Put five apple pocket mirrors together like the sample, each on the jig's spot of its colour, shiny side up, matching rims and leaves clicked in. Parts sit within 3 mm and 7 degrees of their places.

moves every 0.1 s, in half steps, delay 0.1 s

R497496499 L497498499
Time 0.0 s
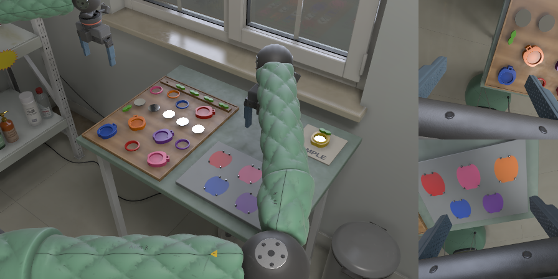C543 R535691469500600500582500443110e520653343 L404693569500600500582500443110e278655564

B500500495
B500500482
B500500465
B500500450
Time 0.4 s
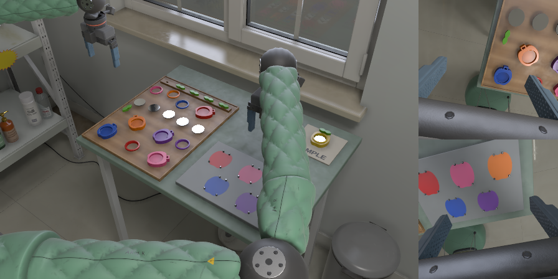C543 R538691461500600500580500440110e519653339 L410693567500600500580500440110e282655565

B500500440
B500500433
B500500432
B500500437
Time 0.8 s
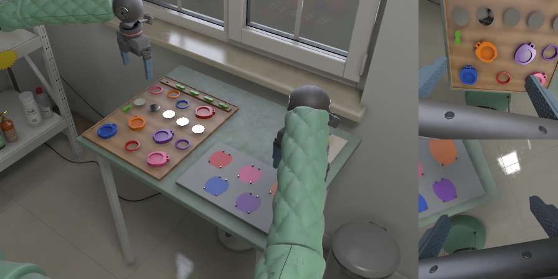C543 R549691422500600500568500427110e509653308 L442693548500600500568500427110e313655570

B500500447
B500500462
L495498504 B500500479
hold
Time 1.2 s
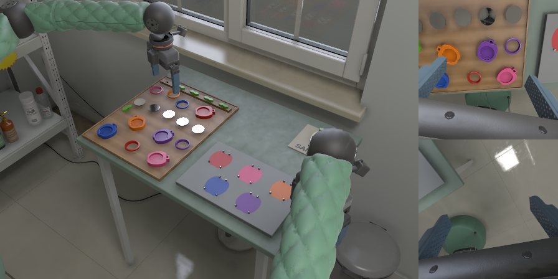C543 R552691392500600500557500418110e496653281 L463693531500600500557500418110e342655570

hold
hold
hold
hold
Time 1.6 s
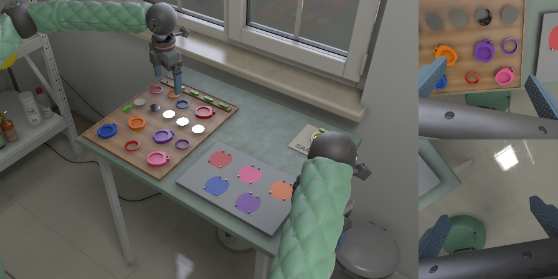C543 R552691391500600500557500418110e495653279 L464693531500600500557500418110e345655570

hold
R496496501
hold
hold
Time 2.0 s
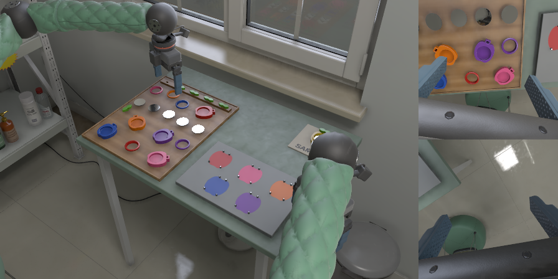C543 R553691391500600500557500418110e495653279 L464693531500600500557500418110e344655570

hold
R499494498 L491514480500502500466
R502490495 L486534458500506500500
R507486489 L478554438500516500500
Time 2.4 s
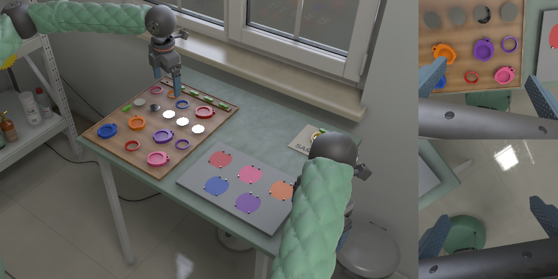C543 R553691391500600500557500418110e495653279 L463695528500600500556500417110e344655570

R510482486 L477562428499526498500
R514478485 L472568421499534498500
R514478485 L475568422500536500500e523530494
R514478485 L475572428500536500500
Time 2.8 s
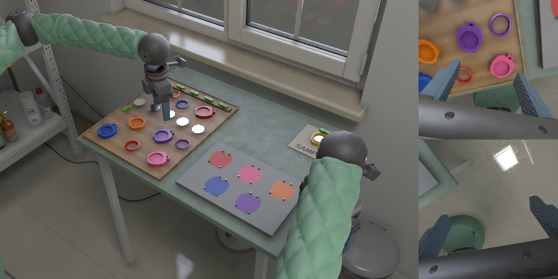C543 R556688388500600500557500418110e495652278 L458709513500600500539500408076e345662570

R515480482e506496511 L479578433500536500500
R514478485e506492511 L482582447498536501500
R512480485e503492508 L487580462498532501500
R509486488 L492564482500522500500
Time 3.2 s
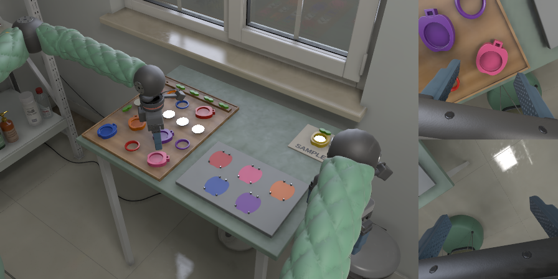C543 R559684385500600500557500418110e494651278 L455726500500600500513500401076e349668569

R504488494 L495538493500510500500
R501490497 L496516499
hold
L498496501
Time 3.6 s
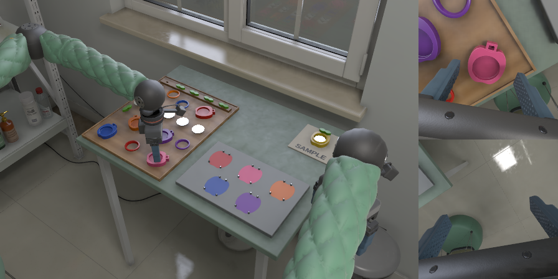C543 R561683383500600500557500418110e494651278 L454734499500600500506500400076e349674569

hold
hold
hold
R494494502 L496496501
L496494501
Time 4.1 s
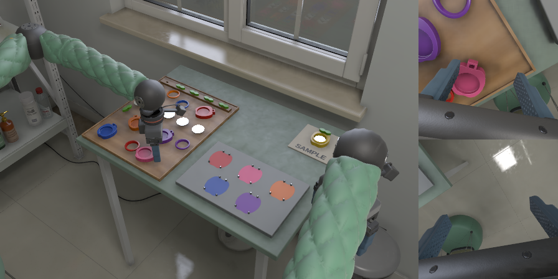C543 R561683383500600500557500418110e494651278 L454734499500600500506500400076e349674569

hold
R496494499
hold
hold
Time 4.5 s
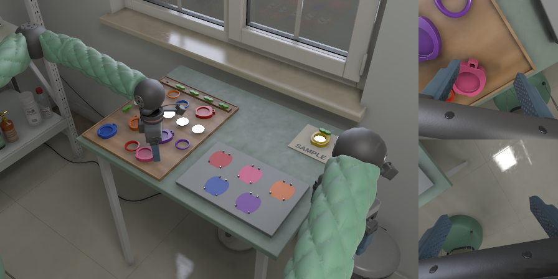C543 R560682383500600500557500418110e494651277 L454734499500600500506500400076e349673569

L475500513500504500500
L455502524499506498500
L447510529499508498500
L452520525500508500500
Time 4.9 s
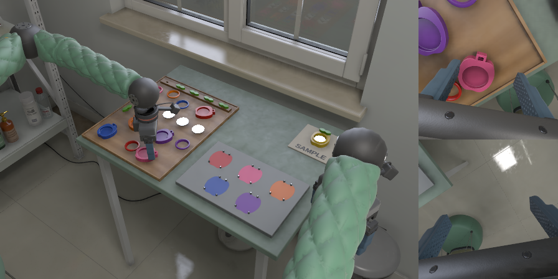C543 R560682383500600500557500418110e494651278 L449734502501600500504500400076e344674571

R498498501 L469530515500508500500
L489534506
L497528503
L498516501
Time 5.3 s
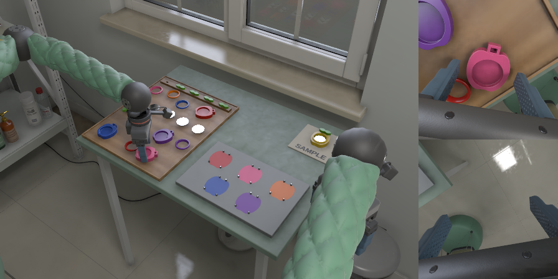C543 R561682383500600500557500418110e494651277 L444741505500600500499500400076e337677572

L496506499
hold
hold
L498498501
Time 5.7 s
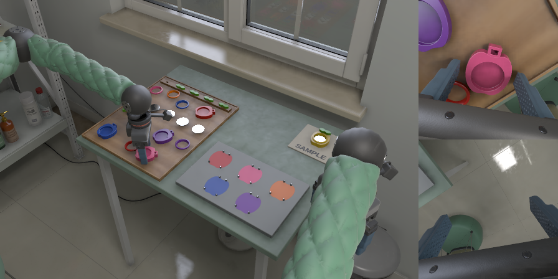C543 R560682383500600500557500418110e494651278 L443743505501600500499500400076e337678572

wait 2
L498498501500502500479
hold
L498498501500500500500
hold
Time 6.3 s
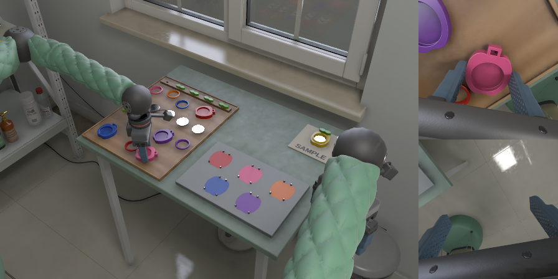C543 R560682383500600500557500418110e494651278 L444743505500600500498500400059e337678572

hold
hold
L502472499e514484497
L509444497500498500500
L534428488500494500500
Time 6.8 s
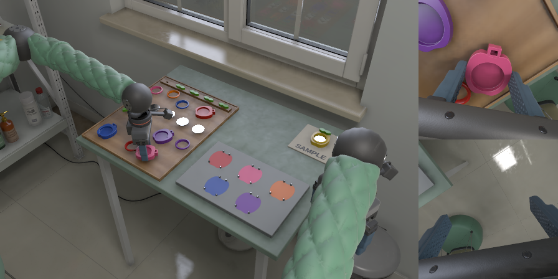C543 R560682383500600500557500418110e494651278 L444739505500600500499500400058e337677572

L559432480500486500500
L582450474500476500500
L595474473500468500500e604490464
L600490471500464500500
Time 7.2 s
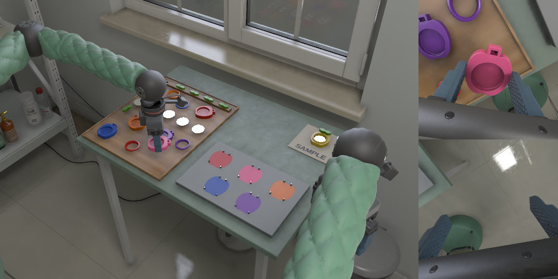C543 R561682383500600500557500418110e494650277 L458728500500600500512500401058e349671569

L600494470501462497500
L598498470501462497500
L601496469499462498500
L600496470499462498500e597504443
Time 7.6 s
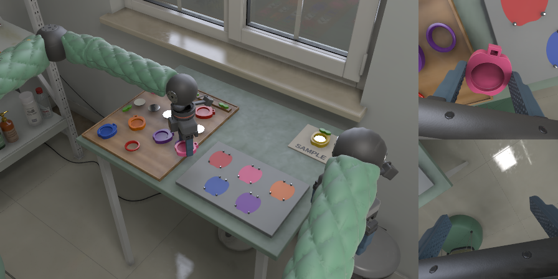C543 R561682383500600500557500418110e494650278 L480727494499600500539500408058e369671561

L600498470501462497500e593500440
L598498472501462497500
L600496471499462498500
L602496471499464498500
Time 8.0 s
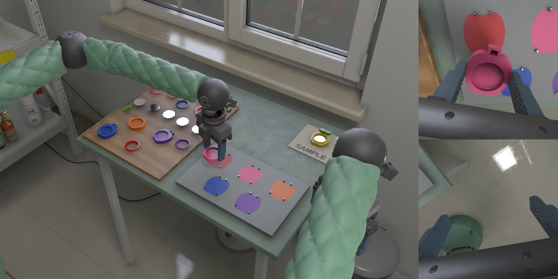C543 R561682383500600500557500418110e494651278 L502727488499600500563500422058e387671549

L600502470501466497500
L588512474501472497500e581508421
L577522477501480497500
L549526487501490497500
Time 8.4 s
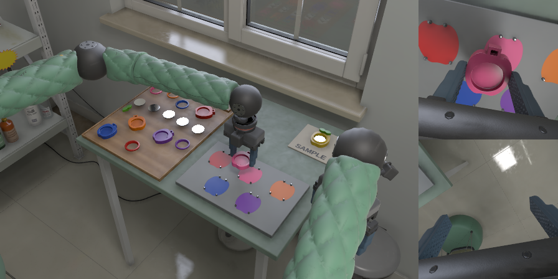C543 R561682383500600500557500418110e494651278 L522729482499600500579500439058e404671534

L520528495
L503516501
L498504501
hold
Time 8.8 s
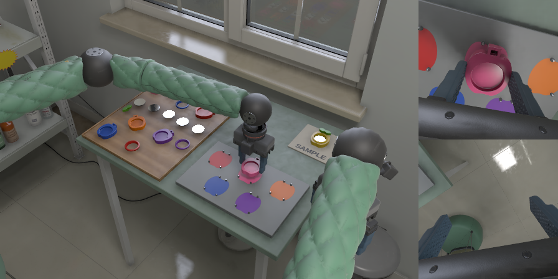C543 R560682383500600500557500418110e494650278 L527734480500600500580500441058e409674529

hold
L494502500500502500500
L490508501500504500500
L491516503
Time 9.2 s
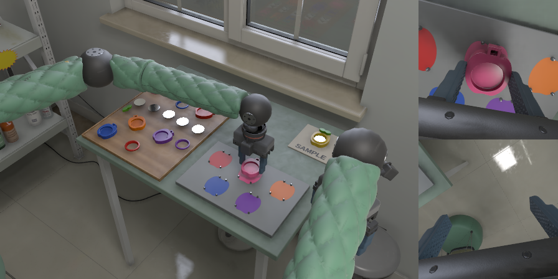C543 R561682383500600500557500418110e494650277 L527735480500600500580500440058e409674529

L494522502
L496522499
L496516499
L496506499
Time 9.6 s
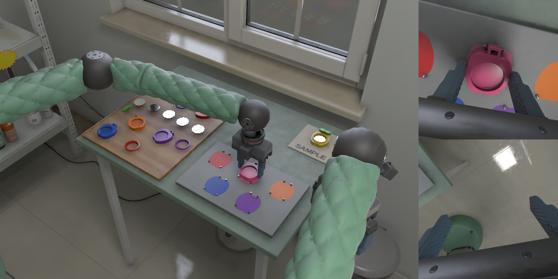C543 R560682383500600500557500418110e494650278 L526740480500600500579500439058e409677529

hold
hold
L498496501
L498496501500500500510
L498498501500500500508
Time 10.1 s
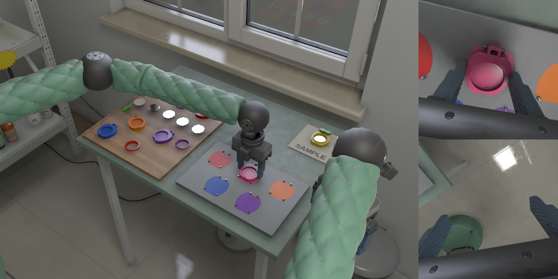C543 R560682383500600500557500418110e494650278 L526741480500600500579500439058e408678529

hold
hold
L496492501
L493470505
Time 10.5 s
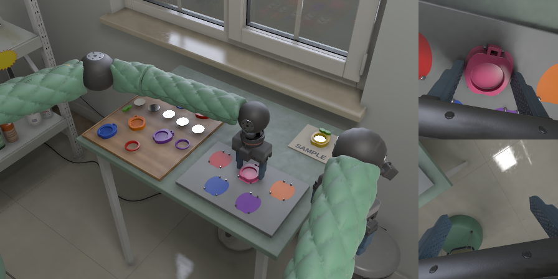C543 R560682383500600500557500418110e494650278 L526741480500600500579500439066e409678529

L488446513e502480499
L470436536e482470521
L453442559
L440462576
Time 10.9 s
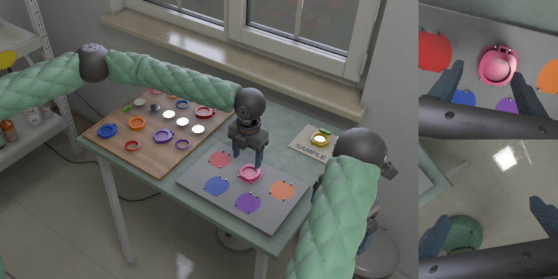C543 R560682383500600500557500418110e494650278 L522731485500600501579500439066e406672533

L434478584
L433494587e439504551
Re506500511 L434496584e440502546
L432496585e440502546
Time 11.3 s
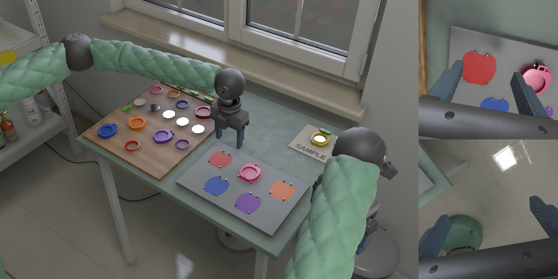C543 R561682383500600500557500418110e494650277 L509727503500600500579500439066e391671546

Re507512514 L430502586e436512541
L435494586e437508539
Re509494514 L434498584e439506538
L436512577e441516531
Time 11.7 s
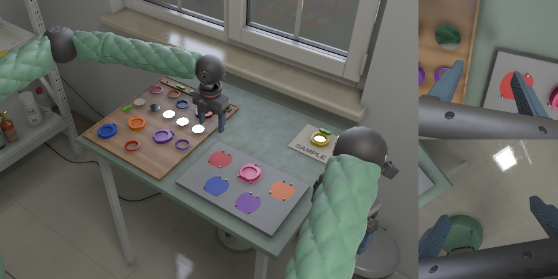C543 R561682383500600500557500418110e494649277 L495727521500600500579500439066e375670557

Re507514514 L445520568e453520523
L465518546
L479524524
L494512506
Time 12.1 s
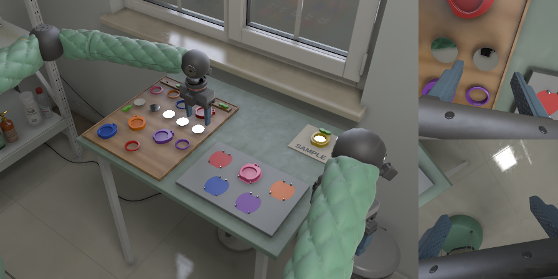C543 R560682383500600500557500418110e494651277 L486732533500600500579500439066e363672564

hold
hold
hold
L496510499500500500492
L496524499
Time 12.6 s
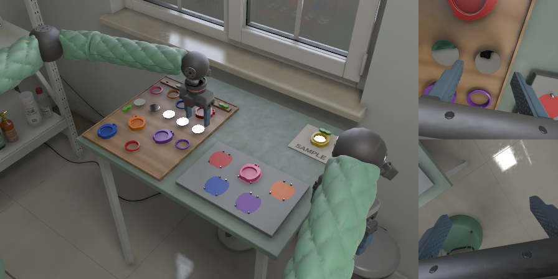C543 R560682383500600500557500418110e494651277 L485733534500600500579500439066e362673564

L496532501
L496532501
L496528499
L497518499
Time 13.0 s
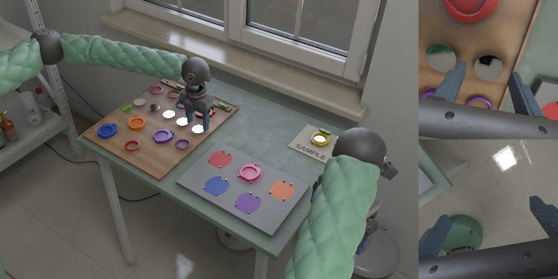C543 R561682383500600500557500418110e494651277 L485739534500600500579500439058e362677564

L498506501
hold
L498498501
hold
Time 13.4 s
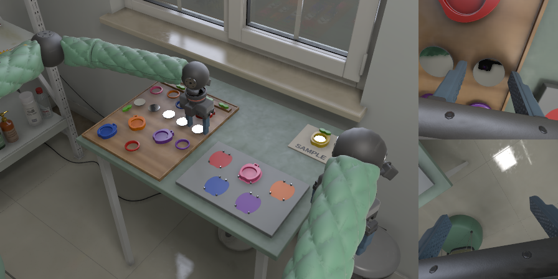C543 R560682383500600500557500418110e494651277 L485742534500600500579500439058e362678564

L498498501500500500480
hold
hold
hold
hold
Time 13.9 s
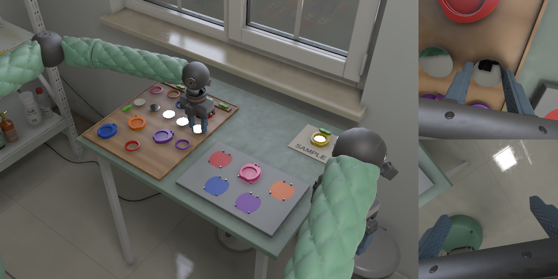C543 R560682383500600500557500418110e494651277 L485742534500600500579500439042e362678564

hold
L501468496e514490493
Re506502513 L506442487e522476490
L522428465e538474482
L537438443e560484471
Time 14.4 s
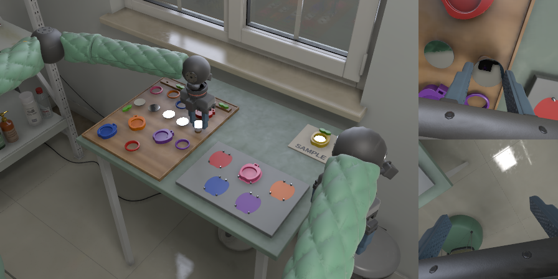C543 R560682383500600500557500418110e494650277 L487735532500600501579500439042e363674563

Re508496516 L556452423e581484459
L560480416e589498450
Re507506514 L564492410e588504444
L563494413499500498500e586506443
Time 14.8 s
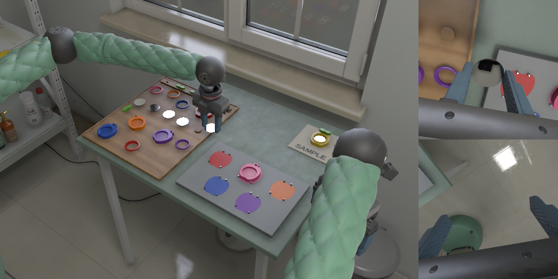C543 R561682383500600500557500418110e494650277 L499728515499600501579501439042e376671557

L562496411e585508439
L563494413e586508432
L562498411e585508428
L562502411
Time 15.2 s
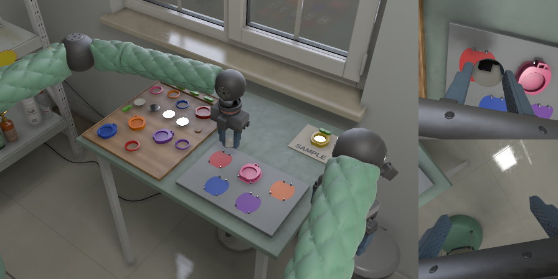C543 R561682383500600500557500418110e494651277 L512727497500600500579501439042e392671545

L556518417
L548524432
L530530458
L512530479
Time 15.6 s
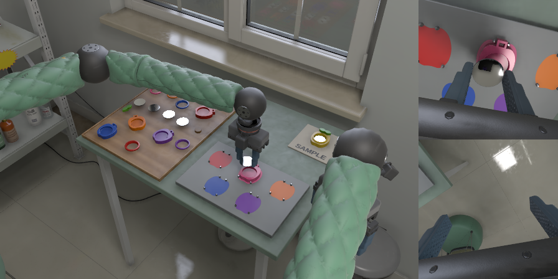C543 R561682383500600500557500418110e494650278 L524732481500600500579500439042e406673532

L501514496e513514483
Le512506485
hold
hold
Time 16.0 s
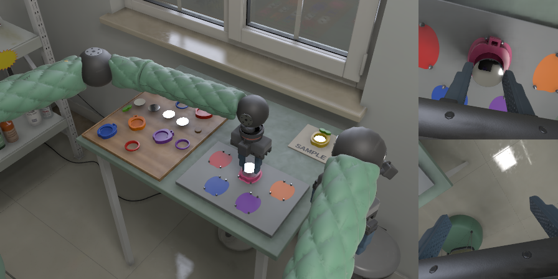C543 R560682383500600500557500418110e494650277 L525735479500600500579500439042e408674530

L498506501
L498514501
L496516501
L496512501
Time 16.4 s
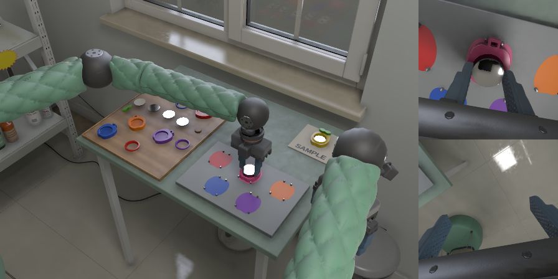C543 R561682383500600500557500418110e494650277 L525737479500600500579500439042e408675529

L496506501
hold
hold
L497496499500500500519
hold
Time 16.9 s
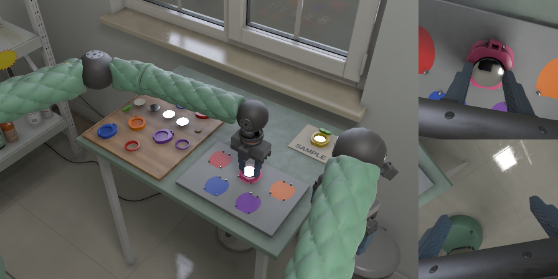C543 R560682383500600500557500418110e494650277 L525739479500600500579500439042e408677530

hold
hold
L497492503
L493472509
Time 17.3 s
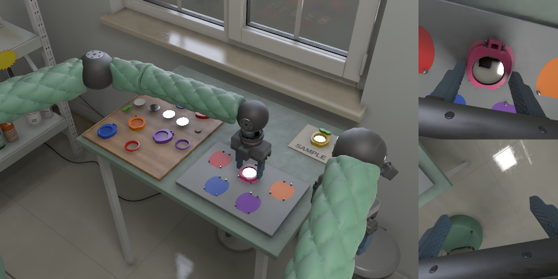C543 R561682383500600500557500418110e494650277 L525739479500600500579500439061e408677529

L485448518
L466442542500502500500e479476524
L449450566500506500500e458476544
Re508508512 L437470587500510500500
